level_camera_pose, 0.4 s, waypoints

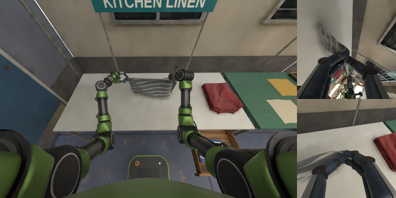R 226 581 621, 31 69 65, 95 -19 -25, 0, tips 0 -8 143, 12 2 145, -12 1 145. L -181 582 623, 57 58 58, 14 -77 62, 0, tips 0 4 145, 12 -3 147, -12 -4 149. Base. Head 0 55. Camera 1654, 0 82 57, 100 0 0
R557645405531569565595481475000t500500500i500500500m500500500 L455646406557558558514423562000t500500500i500500500m500500500 B500500500 E500500

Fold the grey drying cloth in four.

R553650399531571563595480476000t500529482i500477486m500478486 L451650399557559557514424564000t500486493i500512494m500516492 E500499
